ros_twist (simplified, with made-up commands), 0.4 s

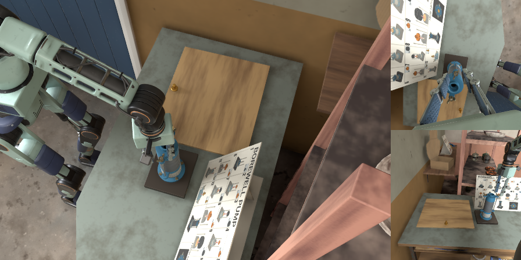R 578 -158 1055, 0 0 -100, -93 -37 0, 41. Base. Camera 799 -537 2054, -13 43 -89, 97 25 -2

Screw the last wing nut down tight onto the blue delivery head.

twist: {linear: {x: -0.003, y: 0.000, z: 0.000}, angular: {x: 0.00, y: 0.01, z: 1.51}}
gripper: {position: 0.041}
cmd_vel: {linear: {x: 0.000, y: 0.000}, angular: {z: 0.000}}
